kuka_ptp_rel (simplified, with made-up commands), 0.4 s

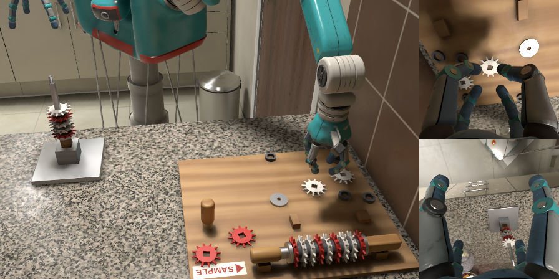R joints 100 13 -52 86 97 -110 5, 349 60 1178, 0 0 -100, 0 100 0, 126, tips 0 -73 123, 72 0 123, 0 72 123, -72 0 123. L joints 52 121 -105 73 -45 58 -58, 129 787 988, -1 0 -100, 100 -8 -1, 34, tips 0 24 123, 24 0 123, 0 -24 123, -24 0 123. Torso joints 500. Base. Camera 801 1115 1568, -57 -57 -59, -70 71 0

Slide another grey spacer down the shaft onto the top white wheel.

R: PTP_REL {A1 -0.02, A2 0.04, A3 0.01, A4 0.06, A5 0.01, A6 0.00, A7 0.02}
L: PTP_REL {A1 -4.03, A2 -9.76, A3 -15.13, A4 -15.75, A5 22.91, A6 -2.04, A7 -17.89}
L: GRIP(34.5)
